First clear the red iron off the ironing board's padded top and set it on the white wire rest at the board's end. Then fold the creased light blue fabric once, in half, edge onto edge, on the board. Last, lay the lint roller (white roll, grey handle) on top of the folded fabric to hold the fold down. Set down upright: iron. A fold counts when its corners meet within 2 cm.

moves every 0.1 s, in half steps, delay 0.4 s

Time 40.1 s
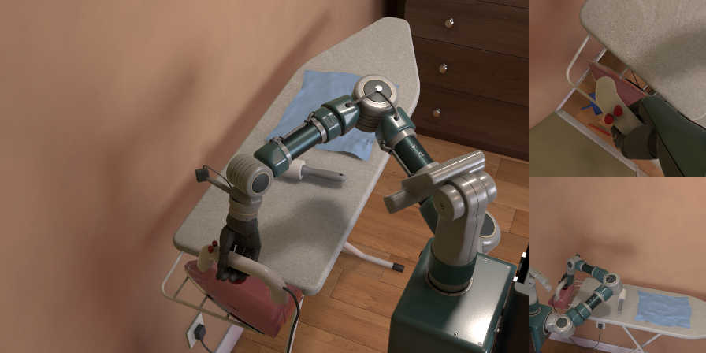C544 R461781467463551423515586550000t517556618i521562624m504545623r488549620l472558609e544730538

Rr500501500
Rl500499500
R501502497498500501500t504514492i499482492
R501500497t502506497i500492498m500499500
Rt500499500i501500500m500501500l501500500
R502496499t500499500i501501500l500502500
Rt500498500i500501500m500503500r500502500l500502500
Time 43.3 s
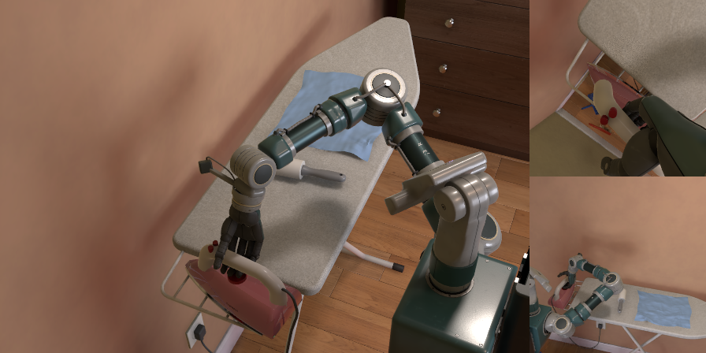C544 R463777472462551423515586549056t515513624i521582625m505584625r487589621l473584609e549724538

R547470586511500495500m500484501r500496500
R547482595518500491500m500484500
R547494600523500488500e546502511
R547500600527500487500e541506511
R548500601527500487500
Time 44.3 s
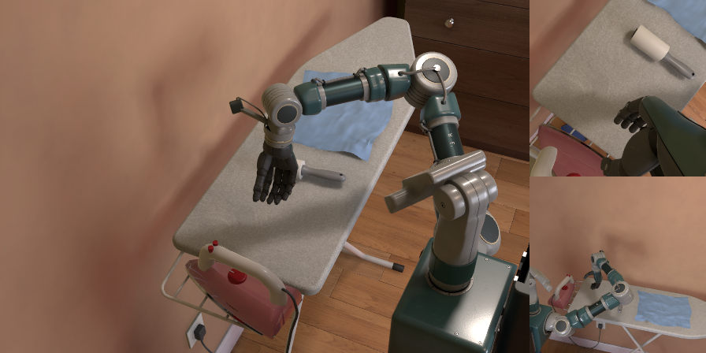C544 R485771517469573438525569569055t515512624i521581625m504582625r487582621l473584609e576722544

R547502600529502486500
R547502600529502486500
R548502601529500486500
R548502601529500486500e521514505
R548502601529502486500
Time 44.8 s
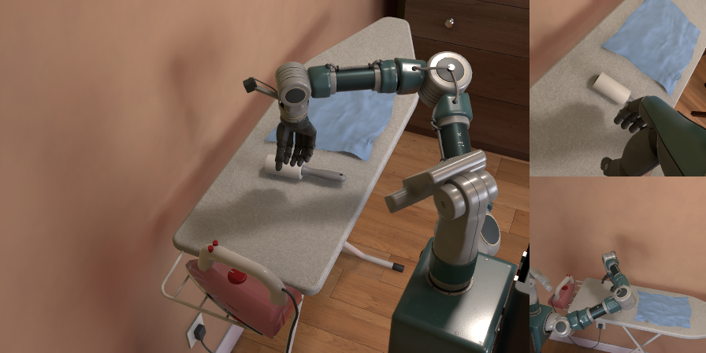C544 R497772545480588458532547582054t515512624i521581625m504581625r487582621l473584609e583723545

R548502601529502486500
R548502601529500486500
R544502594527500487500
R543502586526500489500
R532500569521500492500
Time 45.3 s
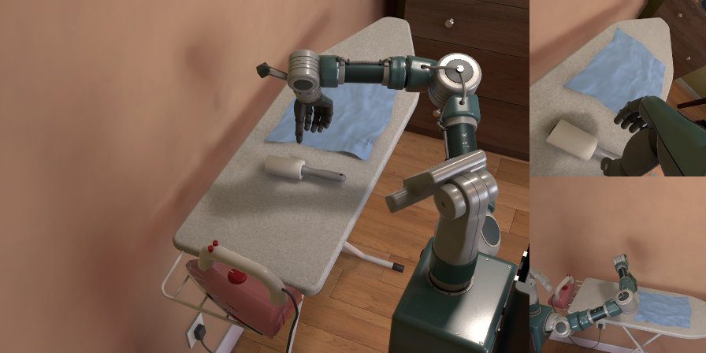C544 R510773573491598480537522590054t515512624i521581625m504581625r487582621l473584609e588725546

R523500547514500493500
R512500523
R505498506
R502498499
hold
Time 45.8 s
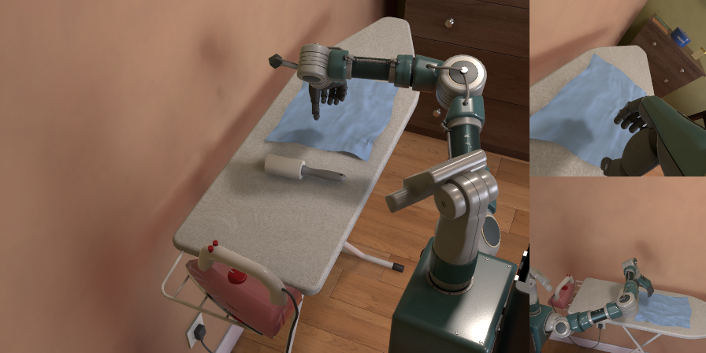C544 R520773594500600498538502593054t515512624i521581625m504581625r487582621l473584609e591726546

hold
Rt500498501i500503501m500497499
Rt500492501i498510501m500484492r500489497l501496500
Rt500483500i496518500m501469475r501469483l503478496
Rt500480499i495519498m502467460r503460459l506460479
Rt500484498i496513497m502480464r503473453l505461459
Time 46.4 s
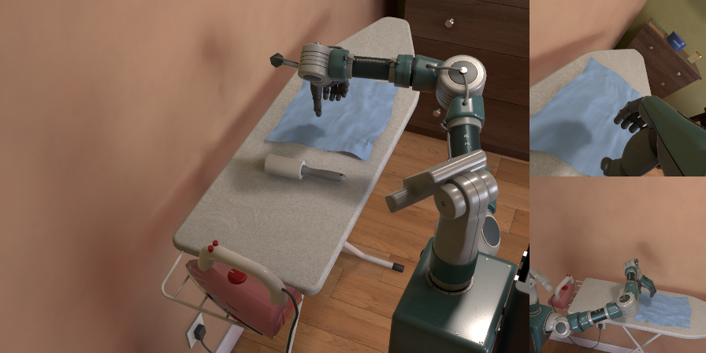C544 R520773596500600499538500593055t515512624i521582626m504581625r487582621l473584609e591726546

Rt500491498i498506498m501493479r502489467l506479459
Rm500498492r500499487l501496473
Rm500500494l499502491
Rr500500498l500501497
Rr500500498l500500498
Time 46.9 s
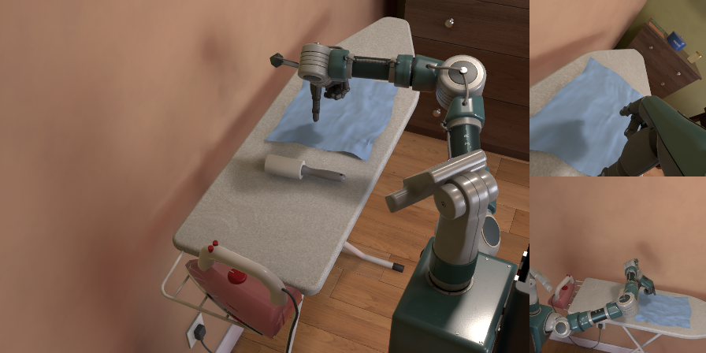C544 R520773595500600499538500593070t515489623i515603625m506543581r490540572l480538571e591726546

Rr500500498
R502500499t500508502i500497501r500501498
R507504510501500502500t500509501i500495501
R512510525502500504500t500508501e510520506
R522516545503500505500i500494501
R528522562504500507500t500505501i500493501m500500499r500500499
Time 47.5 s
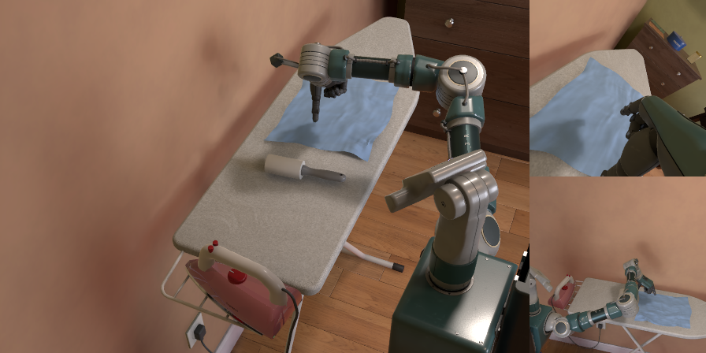C544 R520773596500600499537500593072t515488623i515605624m506543575r490539568l479539560e591726546

R535528576502500508500t500501500i500497500
R539532583503498510500t500499500
R540534585504498509500
R540532585505498511500t500499500m500500501
R538532586505500511500
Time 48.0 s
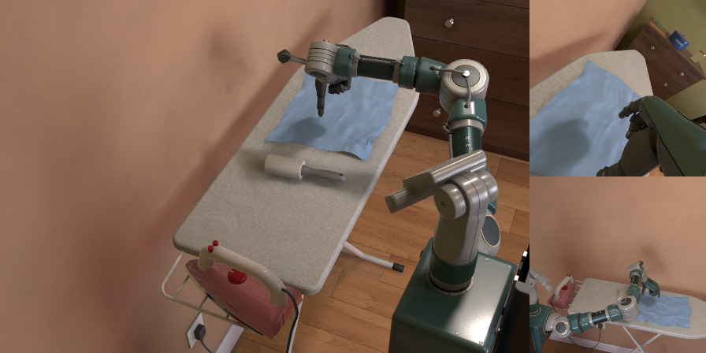C544 R524778607496600501537501593056t515499625i515595626m506544574r490540566l479539560e594732548

R538532586503500510500
R538532586504498509500
R538532582504498509500
R534536568504500509500e458520510
R523540551504500507500e454518507
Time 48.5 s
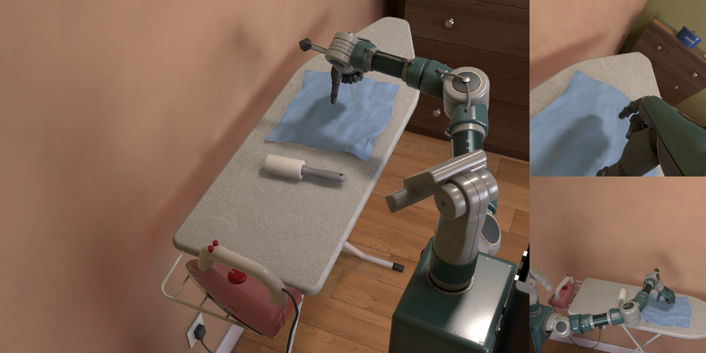C544 R534787630487599502536502593058t515497624i515596625m506543575r490540566l479539560e594737549

R511538526e464514504
R504534507e478510500
R501524497
R502518495
hold
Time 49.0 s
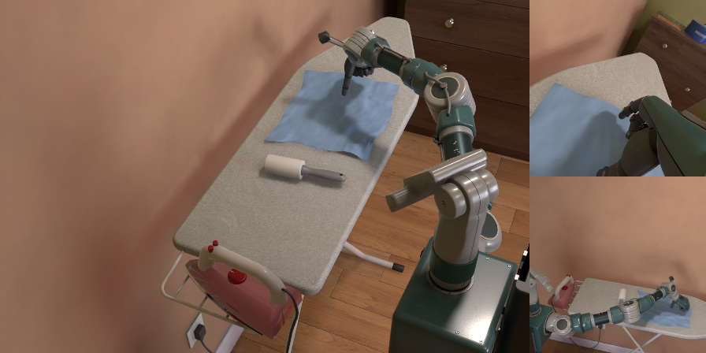C544 R541797649480598504535504594058t515497625i515596625m506543575r490540566l479539560e586742551

R502514495
hold
hold
R502510495i500500501
R502506495
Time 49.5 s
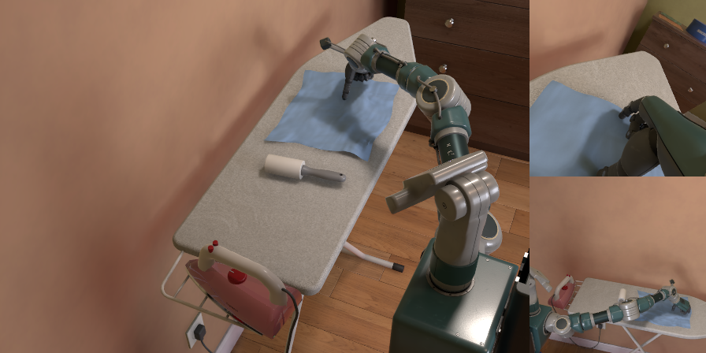C544 R541801650480598506535501594058t515497625i515597625m506543575r490540566l479539560e584742551

hold
hold
hold
Rt500505500i500498500
hold
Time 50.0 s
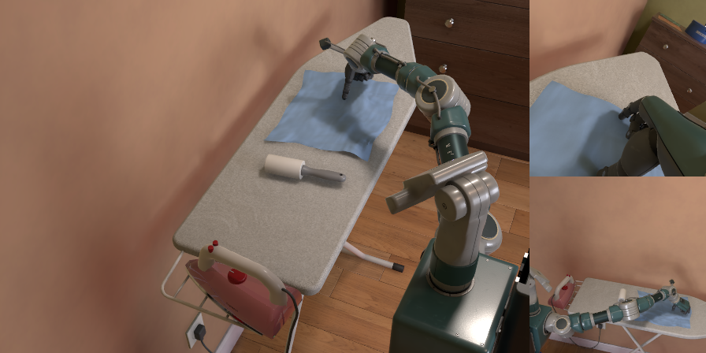C544 R541800650480598506535501594057t515497624i515595626m506543575r490540566l479539560e584742551

hold
Rt500504500i500497500
Rt500504500
Rt500504500i500496500
Rt500504500i500495500
Rt500504500
R502506490t500504500i500493500
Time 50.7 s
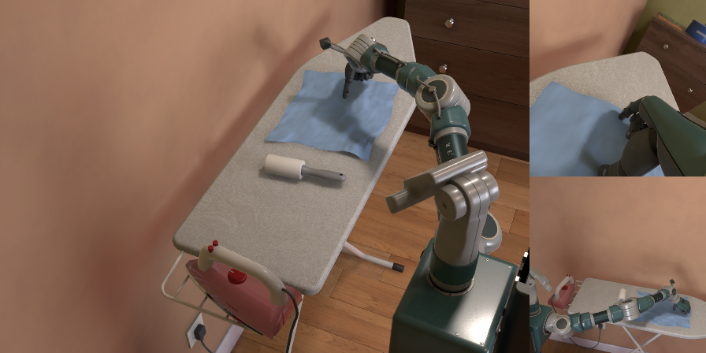C544 R541800650480598506535501594050t515504625i515595625m506543575r490540566l479539560e584742551

hold
Rt500504500i500497501
hold
Rt500504500i500497501
Rt500503500i500498501
Rt500503500
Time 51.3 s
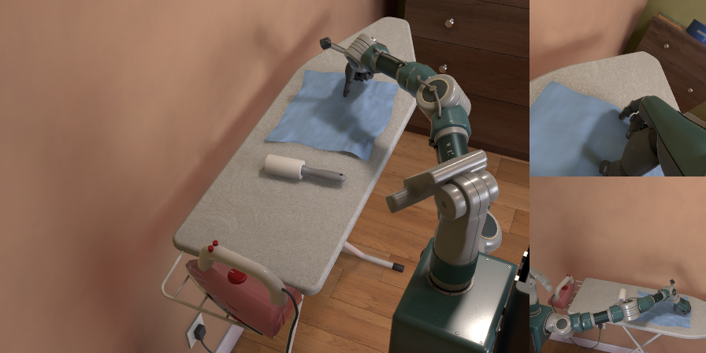C544 R541800650480598506535502594045t515509625i515595624m506543575r490540566l479539560e585742551

hold
Rt500502500i500499500
Rt500502500
hold
Ri500499500
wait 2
Rt500498500i500496501
Rt500505499i500490501m500500498r500500499l500500499
Rt501512498i501483501m500500497r500500497l500500497
Rt501516498i501479501m500500497l501500497
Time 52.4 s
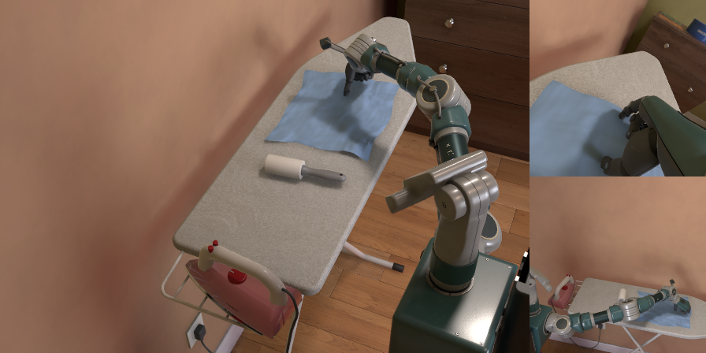C544 R541800650480598505535502594041t515514625i515596625m506543575r490540566l479539560e585742551

Rt501513498i501479500m500500497r500500497
Rt500510498i501480499m500500497r500500497l501501498
Rt498492502i499504500m500500503r500500503l500500503
R500508491t499494503i499508500
Rt499496502
Rt500502500
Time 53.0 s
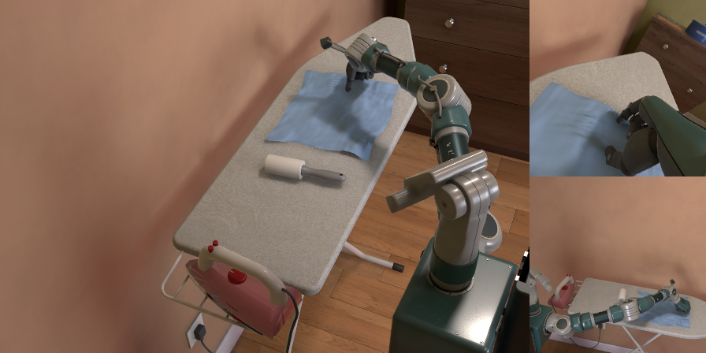C544 R542800650480598506535501594017t516531622i516581626m506544570r490540562l479539556e585742551

R502508495t500505500
hold
hold
R501498497500500500500t500503500
Rt500503500
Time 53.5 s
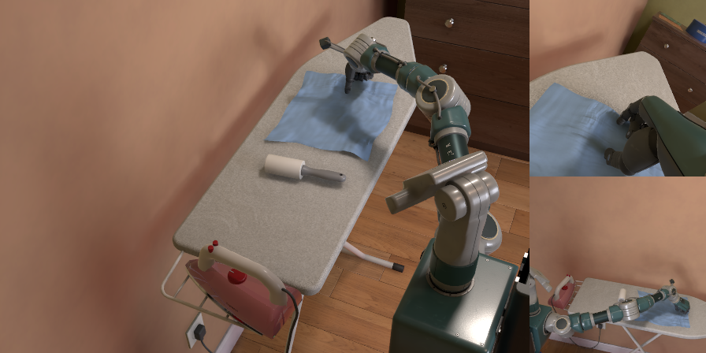C544 R541800650480598506535502594022t515527624i515583626m506544574r490540566l479539560e584742551

Rt500503500
Rt500503500
R501498493t500504500
Rt500494501i500489500
R502496495t500477500i500493500
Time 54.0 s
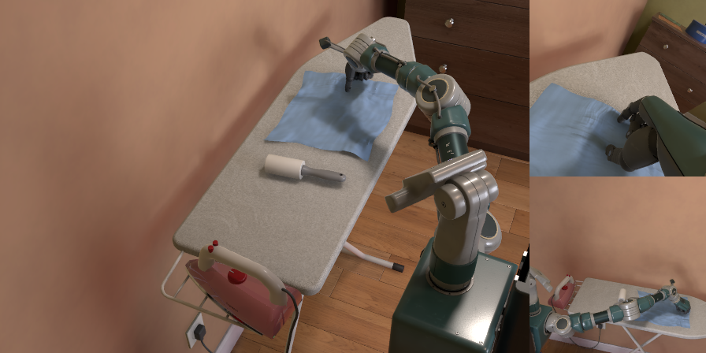C544 R541800650480598506535501594019t515531625i515588626m506544574r490540566l479539560e585742551

R502492495t500471500i500499500
R499492489t500473499i500512500
R497492486t500482499i500514500
R498494487
R501498493502500499500
hold
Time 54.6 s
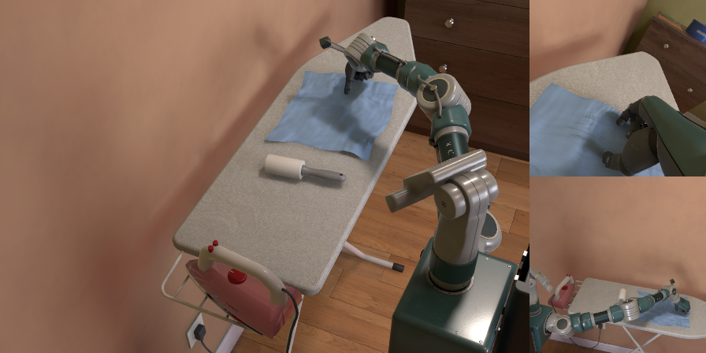C544 R541800650480598506535502594039t515510625i515584626m506544574r490540566l479539560e585741551

hold
hold
hold
hold
hold
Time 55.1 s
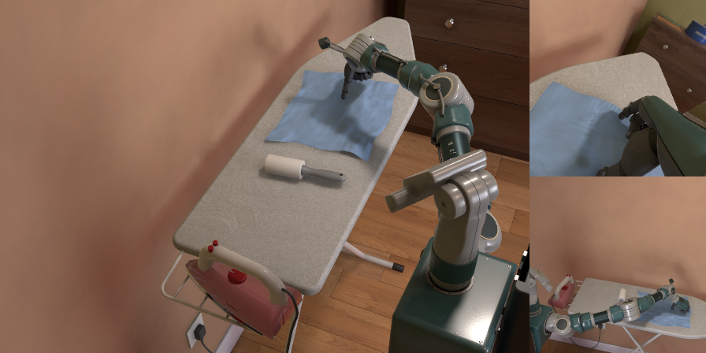C544 R541799649480598506535501594058t515497624i515596626m506544574r490540566l479539560e586740551

hold
hold
hold
R501496493
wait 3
R502502495
R502506495
R502510495
R502510495
R502506495
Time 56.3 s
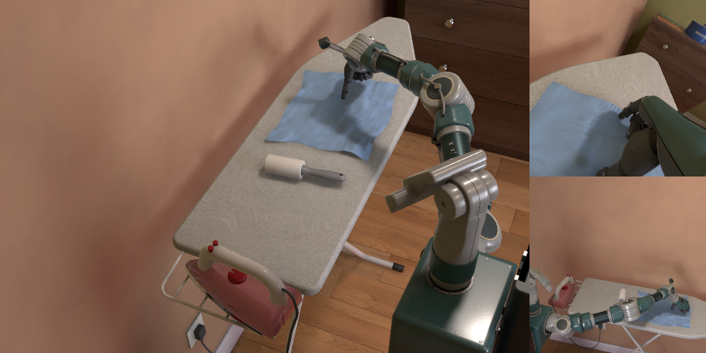C544 R541799649480598506535501594058t515497624i515596626m506544574r490540566l479539560e587740551

R503506496500500500500
hold
hold
Rt500503500i500499499
R502506495500500500500t500506500i500496500
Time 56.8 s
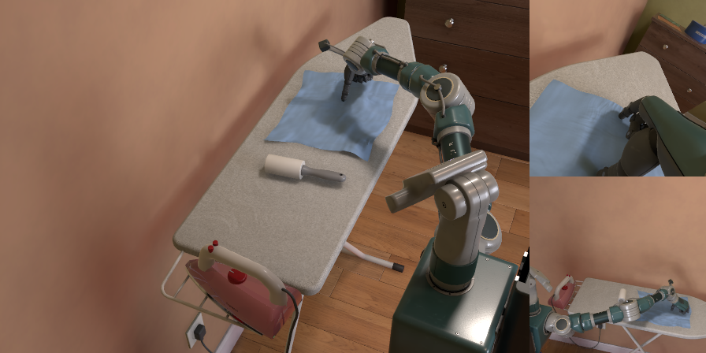C544 R541800648480598507535500594058t515497624i515596626m506544574r490540566l479539560e587741551

hold
R502504495t500507500i500493500
Rt500508500
Rt499508500i500493500
Rt499508501i500492501
Rt499508501i500492501
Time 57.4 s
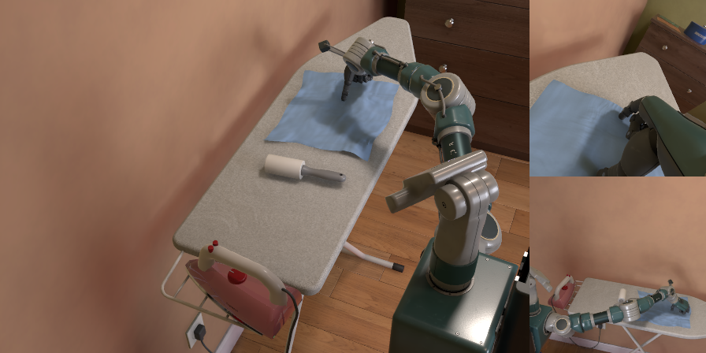C544 R541801649480598508535500594057t515498624i515596625m506544574r490540566l479539560e587741551

hold
Rt499506500
hold
Ri500495500
Rt500505500
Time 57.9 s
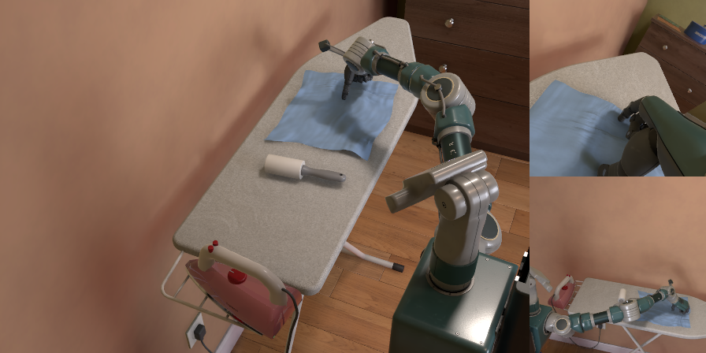C544 R541800649480598508535500594047t515505624i515589625m506544574r490540566l479539560e587741551

hold
Ri500494500
Rt500506500
Ri500494500
Ri500494500
Rt499506500
Ri500494500
Ri500494500
hold
Ri500494500
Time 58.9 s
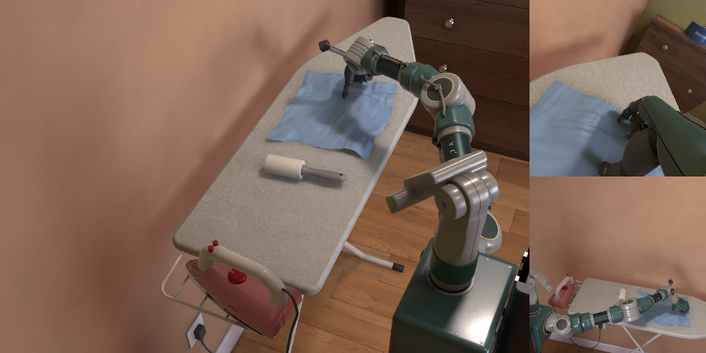C544 R541800649480598508535500594043t516506624i515586625m506544574r490540566l479539560e587741551

hold
Rt500501500
Ri500494500
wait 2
Rt500505500i501496500
Rt500512500i501489500m500500498r500500498l500500498
Rt501523498i502479497m500500497r500500497
Rt501535494i503467492m500500497l501500497
Rt502537490i504466489m500500497r500500497
Rt502530490i503476491m500500497r500500497l501501497
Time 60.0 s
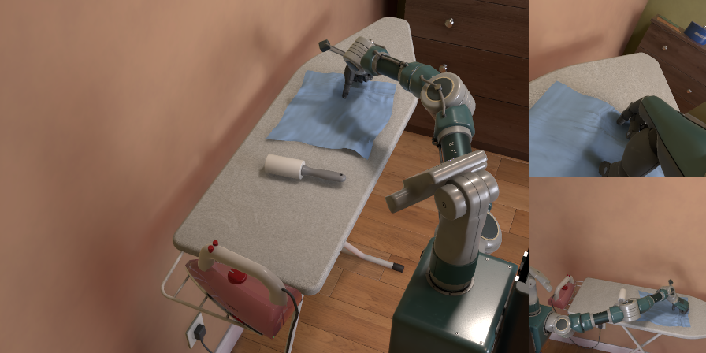C544 R541800649480598508535500594039t516509624i515582625m506544574r490540566l479539559e587741551

Rt501517494i502487496m500500497r500500497
Rt501519493i501485494m500500497r500500497l500500498
Rt501521491i500483492m500500497r500500497l500500498
Rt501523489i500481490m500500497l500500498
Rt502524489i503478489m500500497r500501498l500501498
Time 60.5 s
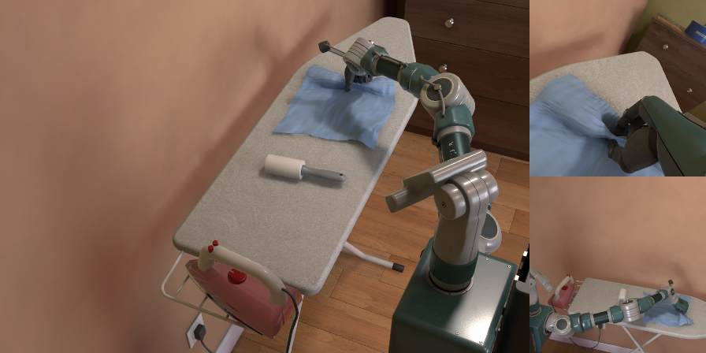C544 R541801649480598507535500594000t518538621i521551620m506544569r490540561l479540555e587741551

Rt503525488
Rt504526488i505476488m500501498l500501499
Rt504528487i505476487r499501499l500501499
hold
Rt503529486i505475486r499501499
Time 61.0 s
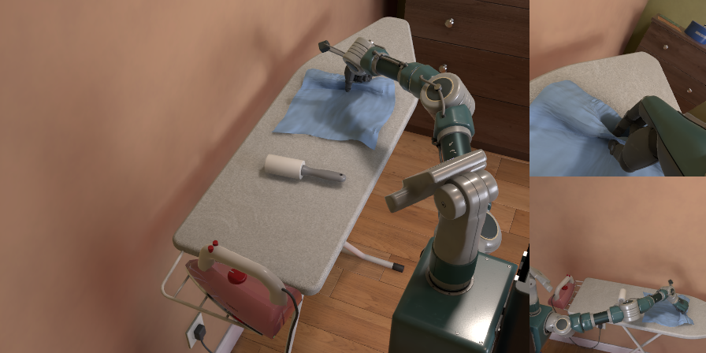C544 R541801649480598507535500594000t516538622i517551622m506544564r491541557l479541552e587741551

Rt504529486r500502499
R501498493t503525489i504478489
R499488489t503523490i504480490
R496472482504500498500t502522491i503482491
R492456475509500496500t502518494i503485494
R486448462515500495500t501510497i501493498m500501499
R481450449521500492500t501507498i501496499
R481456443522498491500t501510497i501494498
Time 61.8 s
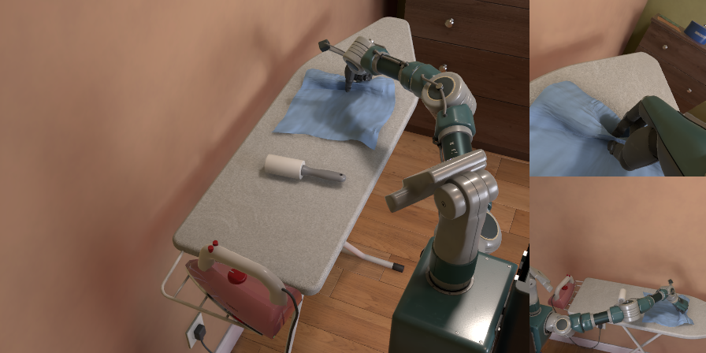C544 R540799648481598508535499594000t516537623i517551623m506545563r490543556l478542551e589739550

R480466445521498492500
R484478454517500494500t501511496i501492497m500500501
R487486464513500496500t501513496i502490496
R493490477508500498500t501508498i501495499
R496494488
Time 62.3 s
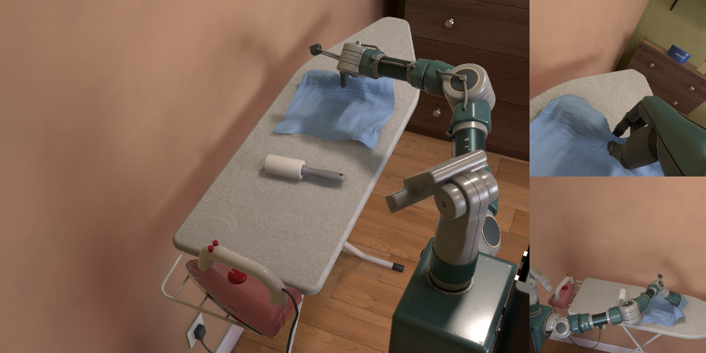C544 R537787637487596525534481592000t515537624i517551624m506546562r490543556l478542551e598733547

hold
Rt501509498i501494498
hold
Rt501509497
Rt501509497i501493497
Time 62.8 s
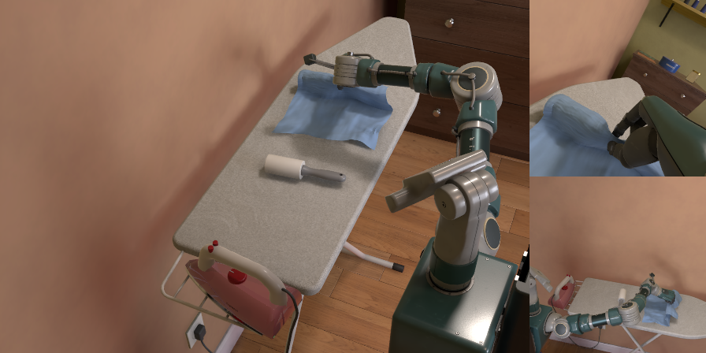C544 R535785632489594531534474590000t515537624i517551625m506546563r490543556l478542551e600732547

hold
hold
hold
hold
hold
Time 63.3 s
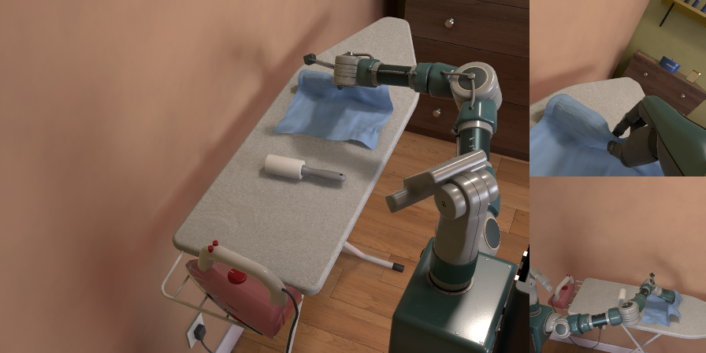C544 R535785632489594531534474591000t515537624i517552625m506546563r490543556l478542551e600732547

hold
hold
hold
hold
hold
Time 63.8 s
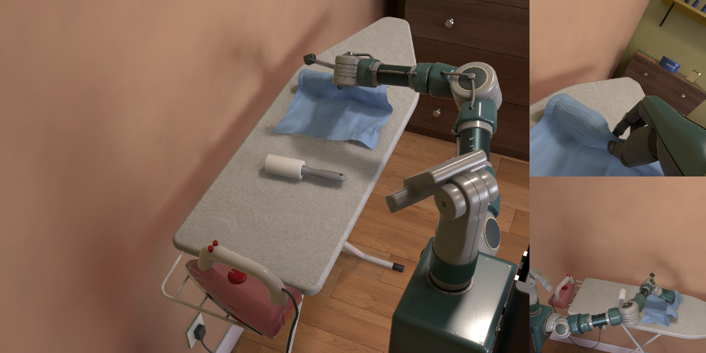C544 R535785632489594531534474591000t515537624i517552625m506546563r490543556l478542551e600732547

hold
hold
hold
R496502482504498498500
R490506467507498496500
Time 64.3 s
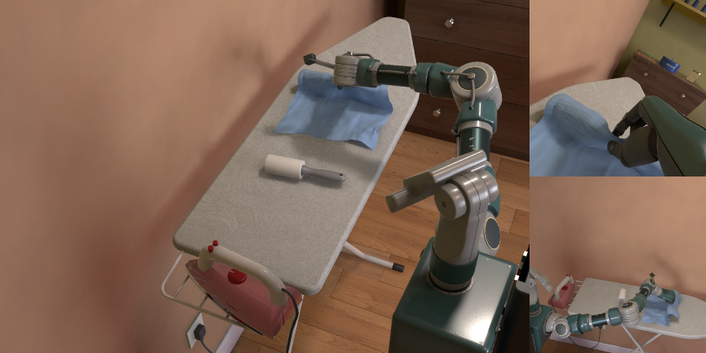C544 R535785632489594531534474591000t515537624i517552625m506546563r490543556l478542551e600732547

R486508449512496496500
R482512440513496496500
R481518438512496496500
R482522442507496496500
R485526447504498498500
R487530455
